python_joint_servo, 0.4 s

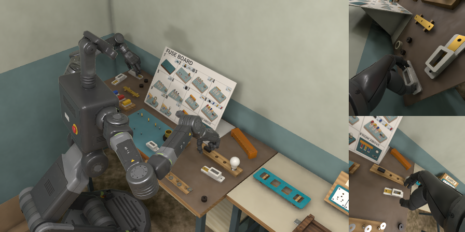R joints 85 104 -67 130 83 -65 29, 361 -412 170, 0 0 -100, 100 0 0, 39, tips 15 20 124, 23 74 125, 7 74 125, -10 40 66, -21 39 59. L joints 58 65 -42 54 109 -83 -103, 509 525 26, 25 5 -97, -20 98 0, 56, tips 15 -11 125, 24 -84 125, 6 -80 126, -10 -40 66, -21 -39 60. Torso joints 226. Base. Camera -408 -1318 1272, 44 66 -62, 84 -55 1
right.servo_j([1.491, 1.816, -1.171, 2.263, 1.447, -1.140, 0.512])
right.gripper.move(0.039)
right.move_thumb(0.015, 0.020, 0.124)
right.move_index(0.023, 0.074, 0.125)
right.move_middle(0.007, 0.074, 0.125)
right.move_ring(-0.010, 0.040, 0.066)
right.move_little(-0.021, 0.039, 0.059)
left.servo_j([1.019, 1.128, -0.739, 0.945, 1.903, -1.442, -1.796])
left.gripper.move(0.056)
left.move_thumb(0.015, -0.011, 0.125)
left.move_index(0.024, -0.084, 0.125)
left.move_middle(0.006, -0.080, 0.126)
left.move_ring(-0.010, -0.040, 0.066)
left.move_little(-0.021, -0.039, 0.060)
torso.move(0.226)
base.move(0.000, 0.000, 0.000)

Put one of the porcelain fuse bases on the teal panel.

right.gripper.move(0.040)
right.move_thumb(0.015, 0.019, 0.124)
left.servo_j([1.022, 1.132, -0.738, 0.951, 1.902, -1.445, -1.790])
left.gripper.move(0.036)
left.move_thumb(0.016, -0.036, 0.121)
left.move_index(0.023, -0.070, 0.124)
left.move_middle(0.005, -0.067, 0.123)
left.move_ring(-0.010, -0.040, 0.063)
left.move_little(-0.021, -0.039, 0.058)
